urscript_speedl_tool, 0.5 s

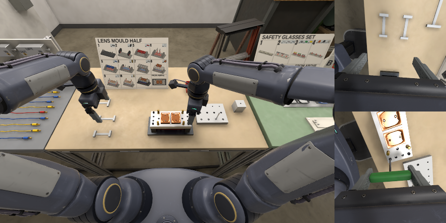R 103 476 324, 0 100 0, 20 0 98, 83. L -278 470 344, 0 100 0, 0 0 100, 110. Base. Head 0 55. Camera 657, 0 82 57, 100 0 0

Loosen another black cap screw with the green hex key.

speedl(in_tool([-0.002, 0.000, 0.000, -0.01, -0.02, -2.19]), a=5) # right
rq_move(93) # right
speedl(in_tool([0.000, 0.000, 0.000, 0.00, 0.00, 0.00]), a=5) # left
rq_move(0) # left
set_base([0.000, 0.000, 0.000])
set_head([0.00, 0.00])
